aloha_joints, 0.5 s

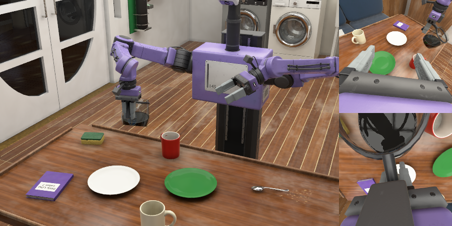R joints 123 57 65 101 73 107 -7, 512 -278 200, 4 1 -100, -22 97 0, 20. L joints 158 73 43 139 89 31 10, 450 102 331, 59 -69 -42, -77 -64 -4, 94. Torso joints 652. Camera 1798 553 897, -81 -41 -41, -44 90 -2
[2.762, 1.272, 0.754, 2.426, 1.551, 0.548, 0.176, 1.00, 2.142, 0.993, 1.141, 1.759, 1.268, 1.862, -0.118, 0.22, 0.652]

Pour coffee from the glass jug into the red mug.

[2.763, 1.276, 0.753, 2.428, 1.551, 0.549, 0.173, 1.00, 2.080, 0.723, 1.291, 1.680, 1.349, 1.705, -0.049, 0.00, 0.652]
